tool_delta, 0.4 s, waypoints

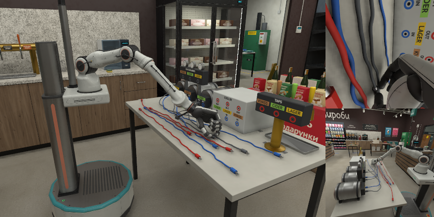R 288 548 1128, 33 62 -71, 86 11 50, 2, tips 24 49 154, 26 83 156, 9 61 106, -14 57 94, -30 55 85. Base. Camera 1362, 0 32 95, 100 1 0

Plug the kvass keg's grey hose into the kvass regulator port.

R494544499499500502498t503522490i504479489m500499495r500500496l500500496 B500500500
